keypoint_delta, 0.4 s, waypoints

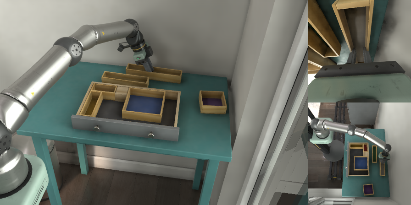R 17 850 1244, 42 91 -7, 17 -1 98, 21. Camera 884, 2 64 77, 100 -4 0

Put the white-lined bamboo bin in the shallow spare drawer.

R500485501498500489501500507
